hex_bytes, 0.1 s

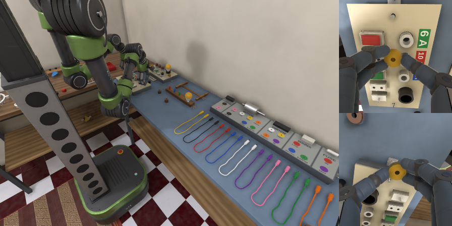R -167 520 918, -3 100 -4, -46 -5 -89, 14, tips 0 -16 145, 12 15 146, -12 15 146. L -315 522 1101, -4 100 -3, 82 5 57, 15, tips 0 15 144, 12 -16 146, -12 -17 146. Base. Camera 1413, 0 65 76, 100 0 0

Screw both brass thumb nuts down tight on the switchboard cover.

7EC7F9800800800800FFF8008008008008008008008008008157FD8067FF7F4801FF880080080080080080080080080080B8E87FC
